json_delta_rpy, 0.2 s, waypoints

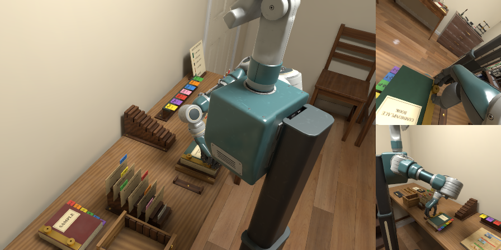R 250 -130 78, 1 0 -100, -97 -22 0, 28, tips 15 25 124, 24 68 125, 6 68 125, -10 40 66, -22 39 60. Base. Camera -295 642 955, 53 -60 -60, -70 -71 9

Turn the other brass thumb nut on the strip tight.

{"arm": {"position": {"x": -0.5, "y": -0.4, "z": -0.2}, "rotation": {"roll": -0.4, "pitch": 0.2, "yaw": 27.5}, "thumb": {"thumb_x": -0.4, "thumb_y": -0.3, "thumb_z": 0.0}, "index": {"index_x": 0.0, "index_y": 0.1, "index_z": 0.0}, "middle": {"middle_x": 0.0, "middle_y": -0.6, "middle_z": 0.0}, "ring": {"ring_x": 0.0, "ring_y": -0.1, "ring_z": -0.7}, "little": {"little_x": 0.2, "little_y": 0.0, "little_z": 0.0}}, "base": {"forward": -0.1, "left": 0.1, "turn_left": 0.0}}
